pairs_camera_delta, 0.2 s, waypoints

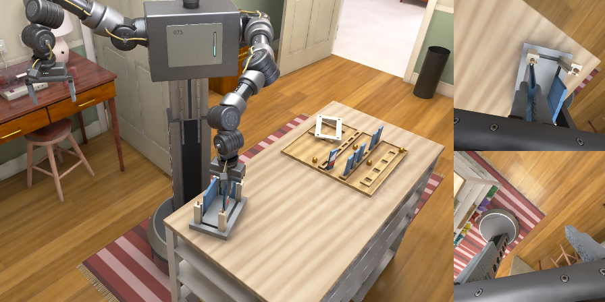R -572 -172 1343, -3 79 61, -98 11 -19, 110. L -1 136 1387, -3 79 61, -93 -25 28, 8. Base. Camera 1141, 3 -79 -61

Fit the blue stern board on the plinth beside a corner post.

R: position x=+0 y=+0 z=+0 | L: position x=+0 y=+4 z=+3 rotation rx=-0.2 ry=-0.5 rz=-0.2 grip=-8 | base forward=+0 left=+0 turn_left=-0.1
